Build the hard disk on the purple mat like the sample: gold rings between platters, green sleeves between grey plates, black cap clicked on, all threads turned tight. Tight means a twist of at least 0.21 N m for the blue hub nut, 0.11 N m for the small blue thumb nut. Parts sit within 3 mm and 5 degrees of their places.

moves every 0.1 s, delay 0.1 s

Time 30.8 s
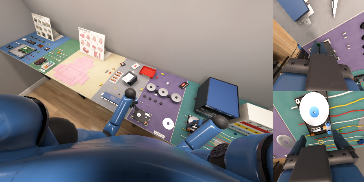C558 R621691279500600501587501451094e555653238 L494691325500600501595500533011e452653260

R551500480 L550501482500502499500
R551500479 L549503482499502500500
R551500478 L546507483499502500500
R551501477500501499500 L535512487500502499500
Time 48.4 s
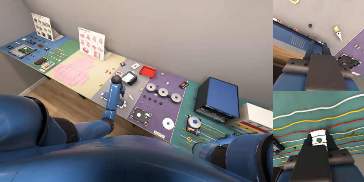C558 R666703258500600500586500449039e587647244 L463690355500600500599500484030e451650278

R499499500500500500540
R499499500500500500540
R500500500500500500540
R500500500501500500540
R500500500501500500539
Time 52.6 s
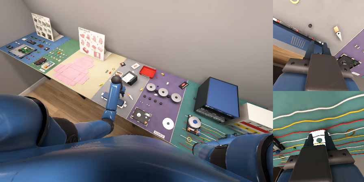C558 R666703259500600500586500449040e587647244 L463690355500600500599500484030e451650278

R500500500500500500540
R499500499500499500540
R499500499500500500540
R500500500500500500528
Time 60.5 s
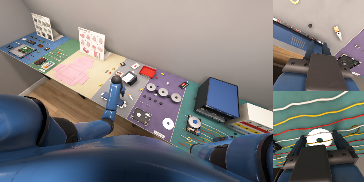C558 R663706255500600500586500449093e584648243 L463690355500600500599500484030e451650278

R503494505
R501489503
R500491501
hold
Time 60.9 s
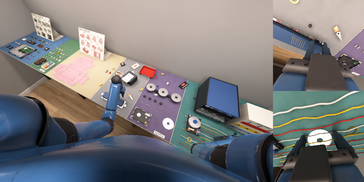C558 R664703257500600500586500449093e585648243 L463690355500600500599500484030e451650278

hold
hold
hold
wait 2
R500503501
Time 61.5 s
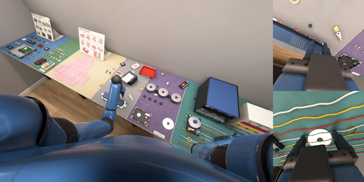C558 R664703257500600500586500449093e585648243 L463690355500600500599500484030e451650278

R501507501
R501508500
R500507500
R500504500
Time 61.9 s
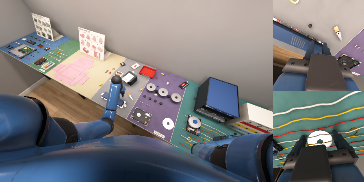C558 R664705257500600500586500449093e586648243 L463690355500600500599500484030e451650278

hold
R498501497500500500500
R496501494
R496501493
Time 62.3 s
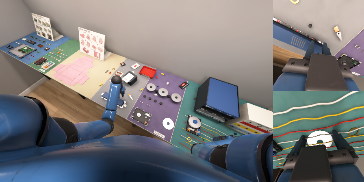C558 R664706256500600500586500449093e585648243 L463690355500600500599500484030e451650278

R496501493
hold
hold
hold
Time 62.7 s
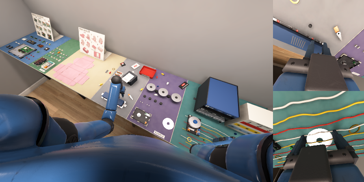C558 R663706255500600500586500449093e584648242 L463690355500600500599500484030e451650278

hold
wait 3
R502500502
R503499505
R503494505
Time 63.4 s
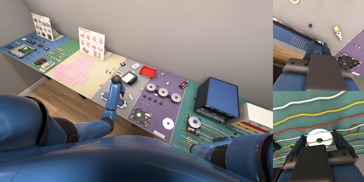C558 R663706255500600500586500449093e585648243 L463690355500600500599500484030e451650278

R502489503
R501492502
R500497501
hold
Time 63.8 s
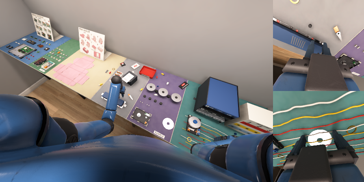C558 R664703256500600500586500449093e585648243 L463690355500600500599500484030e451650278

hold
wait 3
R500499500500500500460
R500499499500500500460
R500500499500500500460
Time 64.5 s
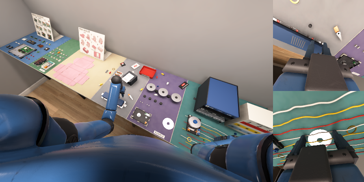C558 R664703256500600500586500449093e585648243 L463690355500600500599500484030e451650278

hold
hold
R500500500500500500460
R500499500500500500472
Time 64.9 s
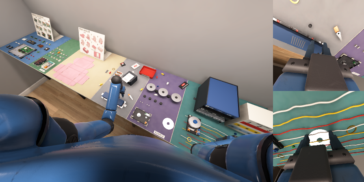C558 R664703256500600500586500449061e585648243 L463690355500600500599500484030e451650278

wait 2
R500500500
R500500500500500500540
R500500500500500500540
R500500500500500500540
R500500500500500500540
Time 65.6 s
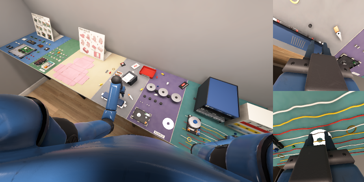C558 R664703256500600500586500449040e585648243 L463690355500600500599500484030e451650278

R500500500500500500540
R500500500500500500540
hold
hold
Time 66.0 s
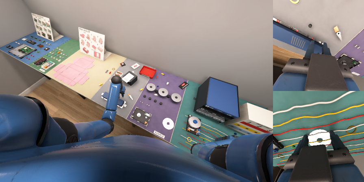C558 R664703256500600500586500449084e585648243 L463690355500600500599500484030e451650278

hold
R499499500
hold
hold
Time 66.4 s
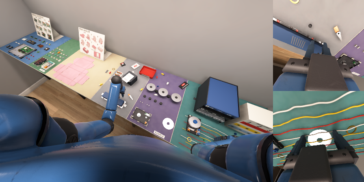C558 R664703256500600500586500449094e585648243 L463690355500600500599500484030e451650278

R500500500
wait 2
R500503500
R500506499
R500508499
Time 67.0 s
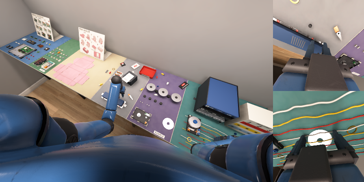C558 R664704256500600500586500449094e585648243 L463690355500600500599500484030e451650278

R500507499
R500504500
R500501500
R498501497
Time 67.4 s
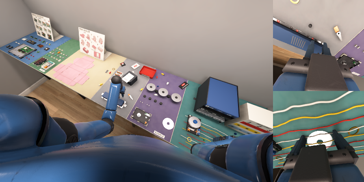C558 R664706256500600500586500449094e585648243 L463690355500600500599500484030e451650278

R496501494
R496501493500500500500
R496501494
hold
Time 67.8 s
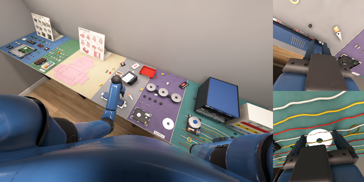C558 R663706254500600500586500449094e584648242 L463690355500600500599500484030e451650278

R499501497
hold
hold
hold
hold
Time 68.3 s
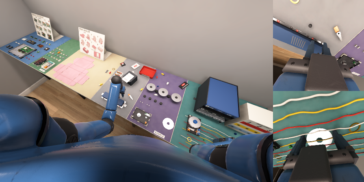C558 R663706253500600500586500449094e583649242 L463690355500600500599500484030e451650278

hold
R502501501500502500500
R503501502500505500500
R503501502500508500500
R502501500500509500500
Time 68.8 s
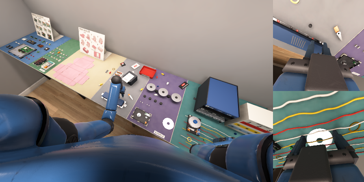C558 R663706254500600500582500443094e584648242 L463690355500600500599500484030e452650278

R500501497500506500500
R498501495500503500500
R498501495
hold
